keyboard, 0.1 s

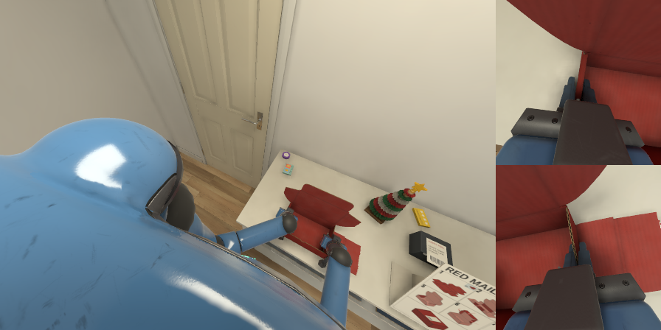R 410 891 200, 28 82 49, 86 1 -51, 7. L 208 875 325, 19 84 50, 86 10 -50, 16. Base. Camera 913, 0 80 60, 100 0 0

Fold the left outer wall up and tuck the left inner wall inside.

R> x3 L> f4 x5
